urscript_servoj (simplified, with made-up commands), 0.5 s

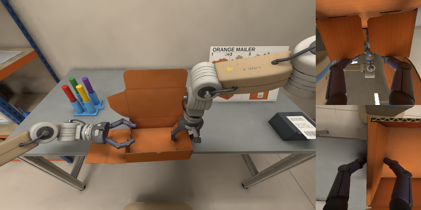R joints 103 9 -113 94 -68 9 83, 390 -120 808, 0 0 -100, -4 100 0, 39, tips 0 -10 146, 0 45 146. L joints 41 48 -59 91 -34 41 -55, 383 102 864, 3 -99 -11, 100 3 4, 50, tips 0 36 146, 0 -30 146. Torso joints 426. Base. Head 0 45. Camera 109 1 1298, 71 0 -71, 0 -100 0
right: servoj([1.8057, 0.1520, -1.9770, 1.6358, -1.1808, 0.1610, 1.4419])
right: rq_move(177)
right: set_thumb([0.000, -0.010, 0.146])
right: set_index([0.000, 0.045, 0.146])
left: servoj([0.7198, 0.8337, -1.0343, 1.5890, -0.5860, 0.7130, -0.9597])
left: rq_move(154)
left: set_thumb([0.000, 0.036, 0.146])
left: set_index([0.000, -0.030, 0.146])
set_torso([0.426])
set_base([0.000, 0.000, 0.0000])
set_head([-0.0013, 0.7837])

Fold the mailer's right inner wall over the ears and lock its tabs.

right: servoj([1.8056, 0.1494, -1.9771, 1.6346, -1.1814, 0.1612, 1.4426])
right: rq_move(255)
right: set_thumb([0.000, 0.025, 0.127])
right: set_index([0.000, -0.005, 0.131])
left: servoj([0.7134, 0.8302, -1.0409, 1.5770, -0.5808, 0.7191, -0.9784])
left: rq_move(130)
left: set_thumb([0.000, 0.040, 0.146])
left: set_index([0.000, -0.038, 0.147])
set_base([0.000, 0.000, -0.0002])
